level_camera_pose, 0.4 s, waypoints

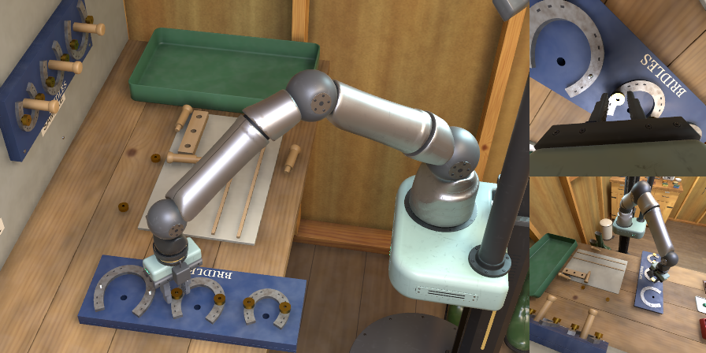R -190 1321 1037, 0 100 0, 82 0 57, 33. Base. Camera 1373, 0 69 72, 100 0 0
R453830509500600500582500557033 B500500500

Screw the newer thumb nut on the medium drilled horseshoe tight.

R453830509500600500508500600033
